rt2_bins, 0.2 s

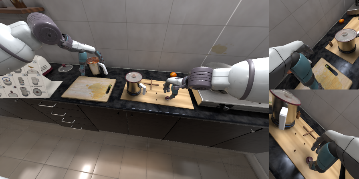R 650 -150 75, 0 0 -100, 94 35 0, 40, tips 21 28 153, 34 88 154, 9 88 154. L 647 351 233, 0 0 -100, -94 34 0, 119, tips 22 19 149, 30 -134 151, 6 -136 152. Base. Head 10 47. Camera 213 14 546, 67 12 -73, 17 -99 0

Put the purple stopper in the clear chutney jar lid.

0 128 127 127 128 128 128 170 128 129 128 128 127 128 128 128 128 128 128 128 128 128 128 0 128 128 128 128 128 128 128 128 128 128 128 128 128 128
